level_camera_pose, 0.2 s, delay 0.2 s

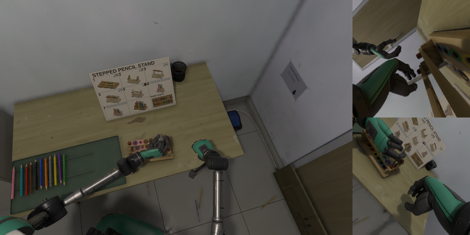R 115 1037 316, 10 99 7, -50 -1 87, 24, tips 15 27 124, 21 66 125, 4 66 126, -13 67 122, -28 69 110. L -66 1052 402, 31 8 95, -95 2 31, 16, tips 15 -31 125, 24 -62 126, 6 -62 126, -10 -41 62, -21 -40 56. Base. Camera 1937, 1 90 44, 100 -1 0
R529759329510599507450499587024t500500500i500500500m500500500r500500500l500500500 L483763350531508595405502531016t500500500i500500500m500500500r500500500l500500500 B500500500

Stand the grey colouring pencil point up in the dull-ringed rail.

Rr500499500 L482760346r500500502l500500502
